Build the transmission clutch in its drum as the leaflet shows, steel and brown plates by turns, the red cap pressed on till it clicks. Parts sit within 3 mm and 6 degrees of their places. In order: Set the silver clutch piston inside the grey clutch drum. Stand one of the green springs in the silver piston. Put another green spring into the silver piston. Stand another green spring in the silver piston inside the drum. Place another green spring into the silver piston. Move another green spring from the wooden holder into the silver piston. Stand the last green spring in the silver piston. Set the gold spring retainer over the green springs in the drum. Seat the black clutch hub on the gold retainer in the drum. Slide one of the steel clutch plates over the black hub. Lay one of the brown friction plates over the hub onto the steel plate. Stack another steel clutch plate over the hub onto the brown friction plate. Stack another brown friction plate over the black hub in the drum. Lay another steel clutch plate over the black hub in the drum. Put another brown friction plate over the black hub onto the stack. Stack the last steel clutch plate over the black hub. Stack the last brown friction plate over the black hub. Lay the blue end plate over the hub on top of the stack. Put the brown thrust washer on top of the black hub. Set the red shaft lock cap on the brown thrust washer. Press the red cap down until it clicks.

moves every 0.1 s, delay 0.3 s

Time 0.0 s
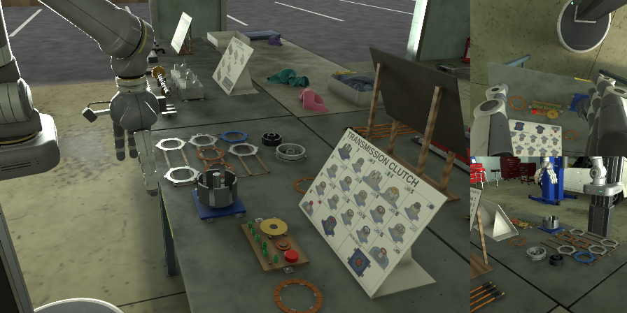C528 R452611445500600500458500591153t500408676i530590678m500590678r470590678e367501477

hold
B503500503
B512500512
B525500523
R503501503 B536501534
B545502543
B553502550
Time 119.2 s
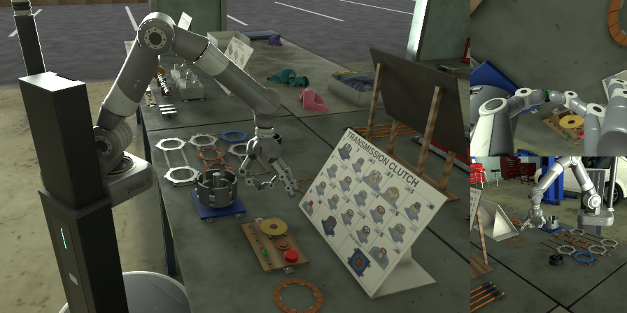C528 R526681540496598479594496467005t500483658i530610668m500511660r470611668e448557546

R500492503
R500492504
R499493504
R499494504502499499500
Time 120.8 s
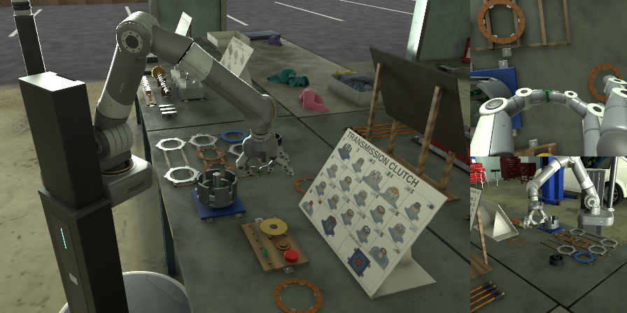C528 R524672550501591542598491516004t500483658i530606671m500511660r470606670e440557527

R502509509524480511500e553553491
R502510508521481512500e550555499
R501510508515486510500e538546501
R500509507509491507500e523533499
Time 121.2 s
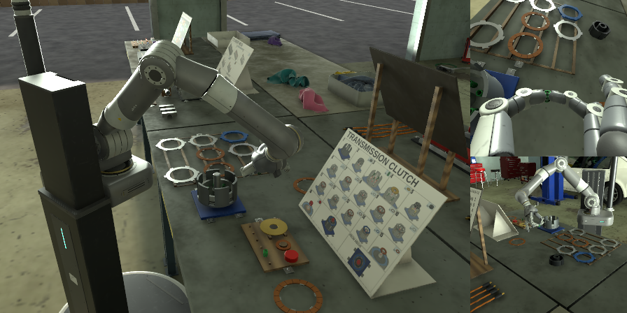C528 R524674555474567570589487544004t500483658i530601673m500511660r470601673e459574513

R498507505505496504500e511518499
R499507505t500503499i500501500m500497499
R499508505t500502499i500504498r500504498
R499508504i500506497r500506497
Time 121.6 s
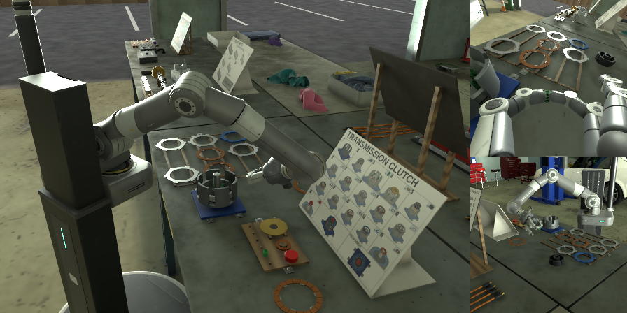C528 R524677559451544575579486560004t500483658i530600673m500511660r470601673e475593512

R499508502i500506496r500507496
R500508502i500505497r500505497
R500508502
R500508501
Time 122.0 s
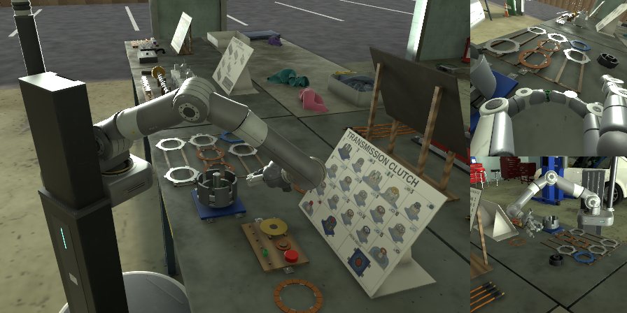C528 R524680561450542576579486560004t500483658i530604672m500511661r470604672e476596512

R499508500i500502499r500501499
R500508500
R500506500
hold
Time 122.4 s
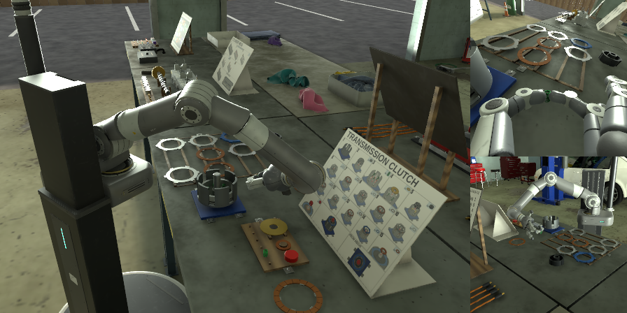C528 R524684561450542576579486560004t500483658i530609669m500511661r470609669e478598512

hold
Ri500502498r500504498
Ri500504497r500504497
Rr500504497
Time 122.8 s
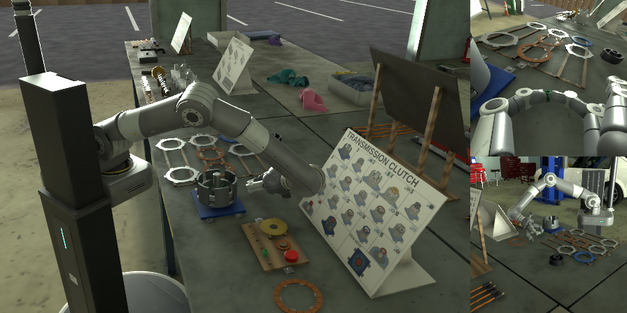C528 R524687561450542576579486560004t500483658i530611668m500511661r470609668e478599512

Ri500504497r500504497
Ri500504497r500504497
Ri500504497r500504497
Ri500504497r500504497
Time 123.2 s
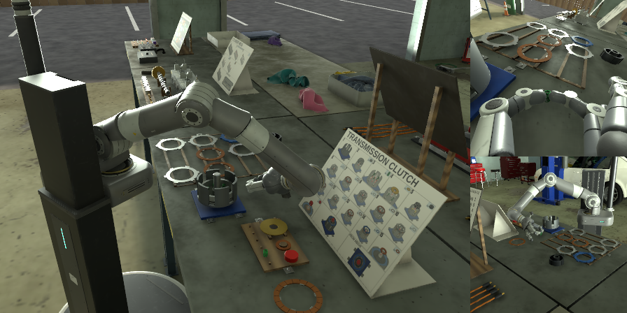C528 R524686561450542576579486560004t500483658i530614665m500511661r470614665e478599512

Ri500504497r500504497
hold
hold
R500502500
R500505500
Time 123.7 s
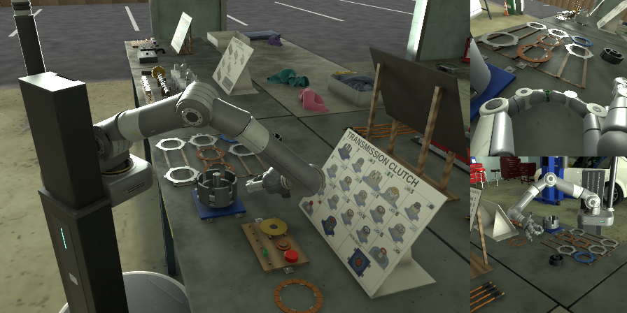C528 R524686561450542576579486560004t500483658i530620661m500511661r470620661e478599512

R500506500
R500505500
R500504500
R500504500
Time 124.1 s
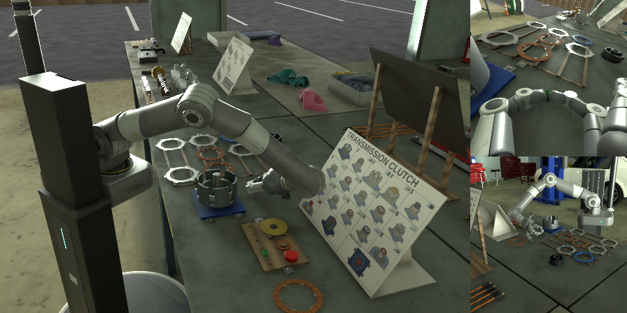C528 R524688561450542576579486560004t500483658i530621660m500511661r470621660e479600512

R500503499
hold
R501501499
hold
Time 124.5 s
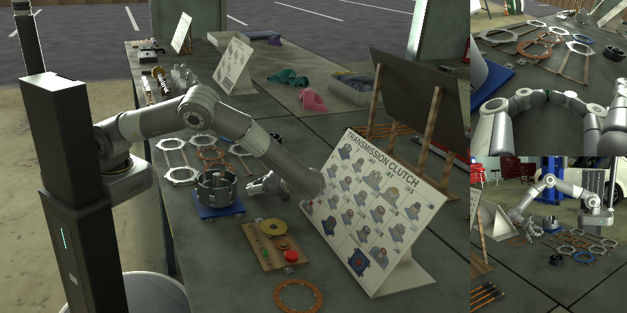C528 R524690561450542576579486560004t500483658i530621660m500511661r470621660e479601512

R500501500
hold
Ri500503498m500498499r500502498
R501501499t500501500i500501499m500499500r500501499
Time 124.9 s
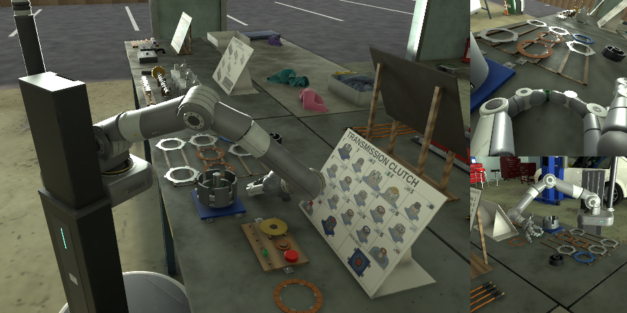C528 R524690561450542576579486560005t500483658i530621660m500511661r470621660e479602511

R502501498t500499500i500499501m500501500r500500501
R503501497t500498500m500502500
R503500497t500496500i500499501m500504500
R502500497t500495500m500505500
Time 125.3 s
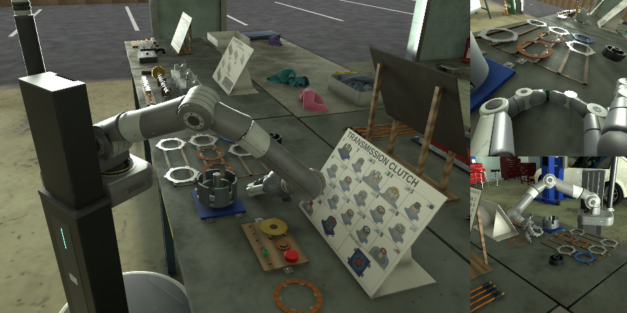C528 R524690561450542576579486560005t500483658i530622659m500511661r470622659e479602511

R502500497t500489501i500502498m500513500r500498501
R502500498499500500500t500492500m500511499
Ri500503497r500501499
R500501499r500506495
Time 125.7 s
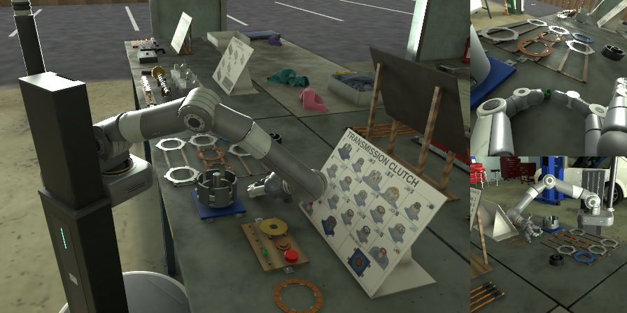C528 R525690559450542576579485560014t500479658i530621660m500516661r470620661e480603511

hold
Ri500501499r500506494
R500500500500500501500r500505495
Rr500506494
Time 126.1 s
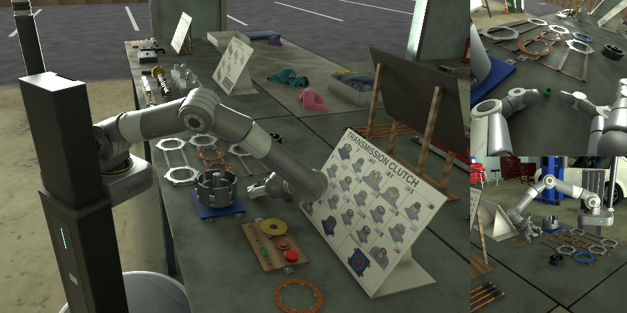C528 R526690559450543575578485560030t500472658i530624658m500526660r470620661e480603511

hold
R500498501r500506493
R500492501r500503496
R500486500r500500499
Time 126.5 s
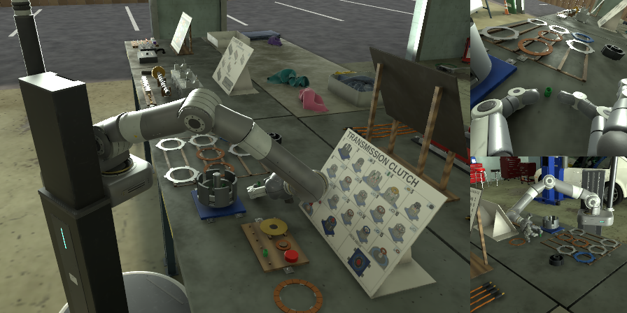C528 R526690559450543575579485560031t500472658i530624657m500526660r470624658e480603511

R499483500r500500499
R499484501499500500500r500502498
R499486501495500497500r500503497
R499488502490499493500r500503497
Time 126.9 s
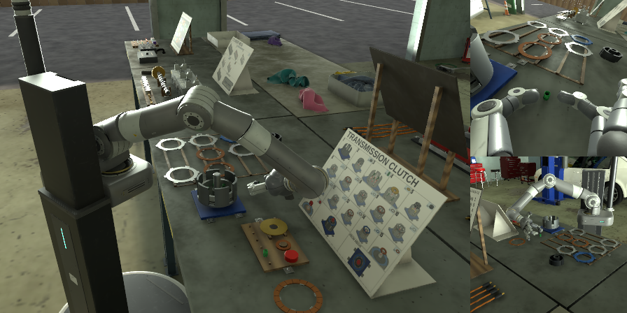C528 R526686559450543575579486560031t500472658i530624657m500526660r470622660e479601511

R498488503487499492500
R497488503486499491500r500503497
R498487503485499490500r500503497
R498487503484499490500r500506495
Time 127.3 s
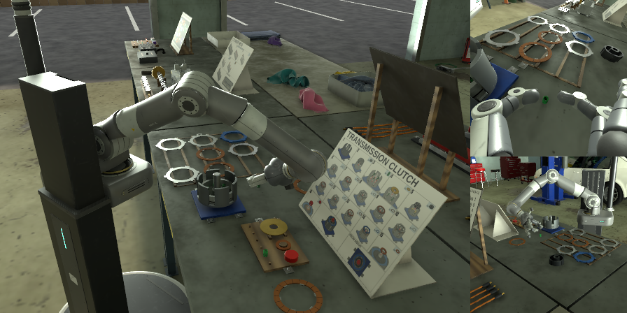C528 R525680559453554570577487562031t500472658i530624657m500526660r470619662e475592514

R497487504485499491500
R497488503485499491500r500505496
R497488502485499490500r500503497
R497488504485499491500
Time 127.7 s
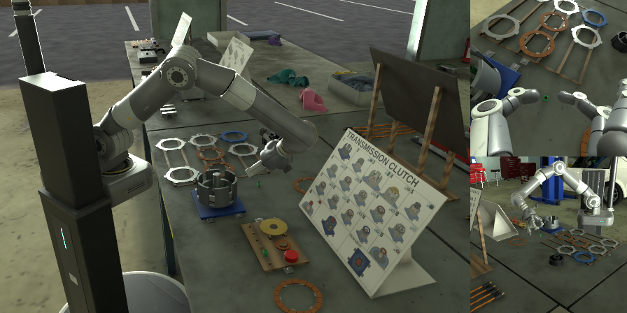C528 R525675560461574554575492565031t500472658i530624657m500526660r470620661e467577524

R498489504486499492500
R499491503488499493500
R498494501492500495500
R499496501496500497500
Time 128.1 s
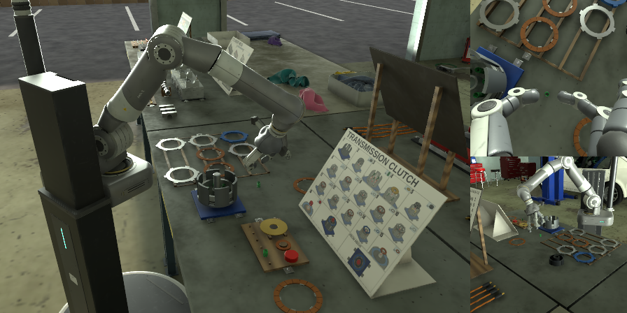C528 R524670561471589535574497567031t500472658i530624657m500526660r470624657e457565535

hold
hold
hold
R500500500500502500500
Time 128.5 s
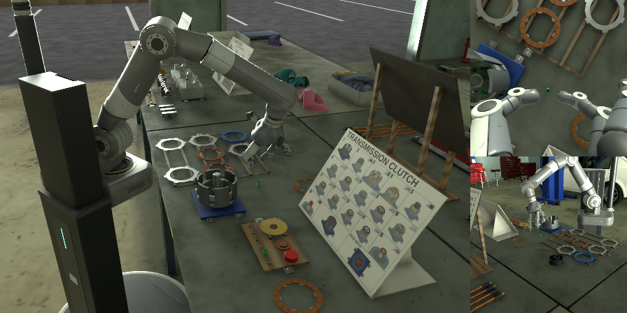C528 R523668562477594526574500568031t500472658i530624657m500526660r470625657e451560540

R500500500500505500500
R499500500500506500500
R499501499500506500500
R500501499500506500500
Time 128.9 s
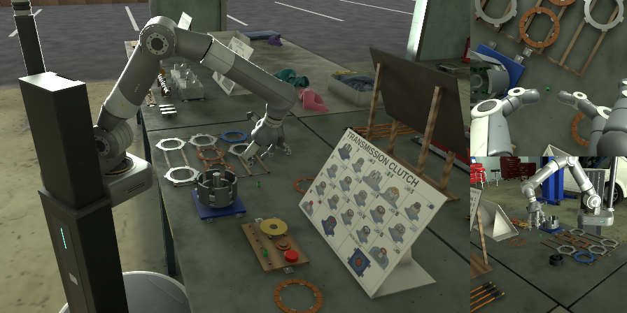C528 R523668562478594526575500566031t500472658i530624657m500526660r470625657e451559540

R500500500500507500500
R500500500500506500500
R499500500500507500500
R500501499500511500500
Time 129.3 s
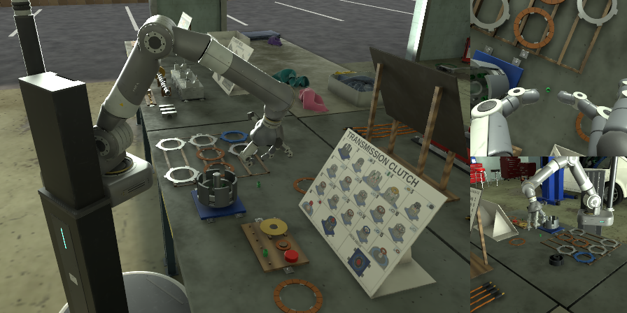C528 R523669562480594528581500558031t500472658i530624657m500526660r470625657e449559540

R499501499500515500500
R499501499500517500500
R499501499500518500500
R500501499500519499500
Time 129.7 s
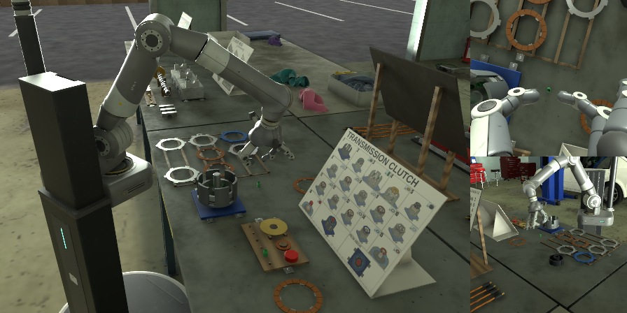C528 R523669561484594531589500545031t500472658i530624657m500526660r470625657e448558541

R500501499500519499500
R499501500500518500500
R499501499500518500500
R500501499500519500500
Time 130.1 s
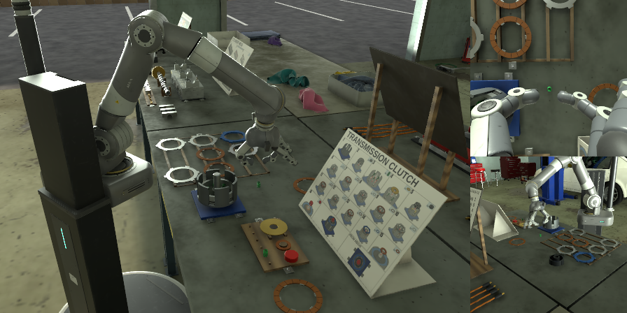C528 R523669561494594534598500518031t500472658i530624657m500526660r470625657e443555542

R499501500500519500500
R500501500500518499500
R500501500500518499500
R499501499500518500500
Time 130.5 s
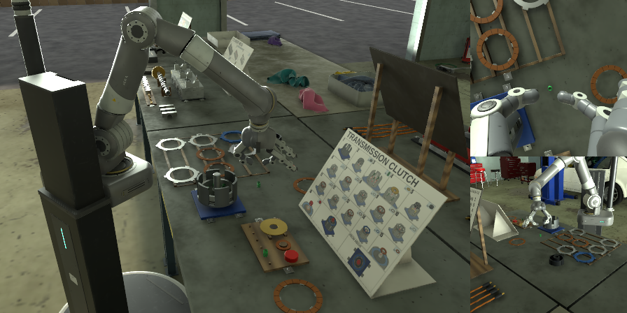C528 R523670561503594534599500489031t500472658i530624657m500526660r470625657e438553544

R499501499500518500500
R500501500500519500500
R500501500500519500500
R499501500499518500500
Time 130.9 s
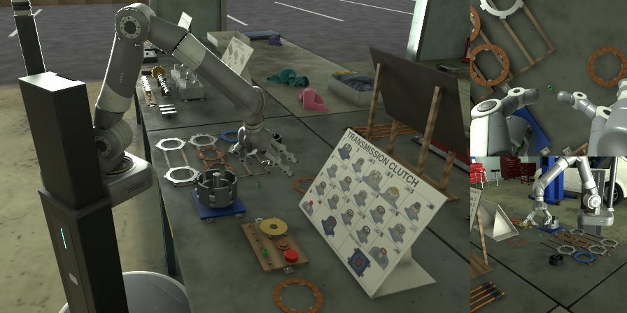C528 R524671560513594532592500461031t500472658i530624657m500526660r470625657e433551546

R500501500499518499500
R500501500500518499500
R500501500500518500500
R499501500500519500500
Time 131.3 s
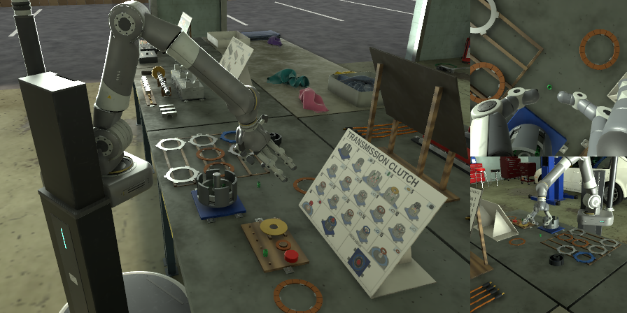C528 R524671560521594526577500436031t500472658i530624657m500526660r470625657e429549548

R500501501500519500500
R500501500500518500500
R500501499499518500500
R500501500499515500500
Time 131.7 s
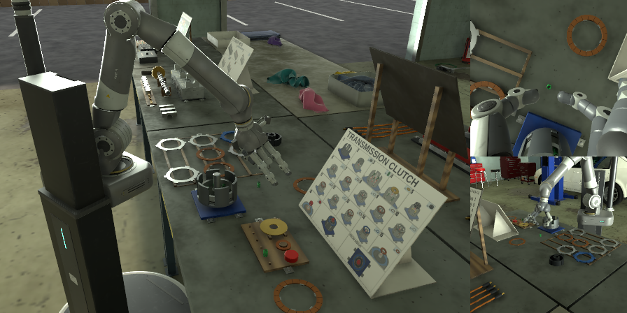C528 R524672560528594519555500417031t500472658i530624657m500526660r470625657e425548550

R500501501500510500500
R500501500500506500500
R500500500500505500500
R500500500500504500500
